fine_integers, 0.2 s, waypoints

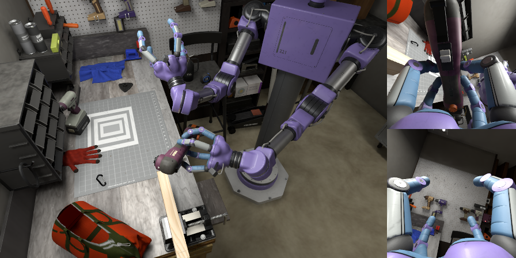R 569 -438 498, -50 -71 50, -86 34 -38, 143, tips 0 -81 179, 81 0 179, 0 82 179, -81 0 179. L 798 -187 252, 21 -98 -3, 39 5 92, 52, tips 0 38 175, 38 -11 176, 11 -34 174, -29 13 173. Camera 1254 137 948, -58 -35 -74, -53 85 1
56933,-43759,49796,2824,-11003,12690,14326,0,-8106,17921,8118,43,17883,-21,8181,17886,-8116,-16,17918,79801,-18691,25228,15329,4823,-1489,5193,0,3765,17492,3794,-1143,17555,1083,-3389,17426,-2905,1341,17287

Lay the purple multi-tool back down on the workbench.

59033,-44514,48361,4233,-12798,13457,14302,0,-8061,17890,8152,35,17882,-20,8234,17888,-8147,-22,17917,80461,-19239,25612,15286,4203,-484,3725,0,2040,16691,399,423,15807,285,-253,15622,-449,-216,15880
